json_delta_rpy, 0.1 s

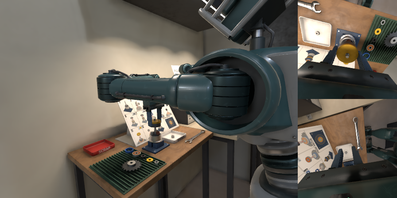R 409 -238 1070, -1 -1 -100, -100 0 1, 28. L 443 16 1014, 0 0 -100, -1 100 0, 60. Base. Camera -59 558 1227, 70 -71 -13, -72 -70 -6

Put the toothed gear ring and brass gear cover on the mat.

{"left": {"position": {"x": -0.1, "y": 0.4, "z": 12.9}, "grip": 0.45}}
